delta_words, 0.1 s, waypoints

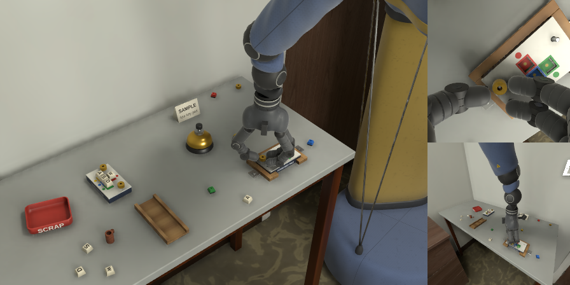R 122 893 1005, 0 100 1, 99 0 -13, 18, tips 0 -21 159, 15 20 160, -15 19 160. Camera 919, 0 64 77, 100 0 0

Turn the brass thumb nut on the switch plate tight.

R right 4 away 1 ccw 33 open 1t500500500i500499500m500500500
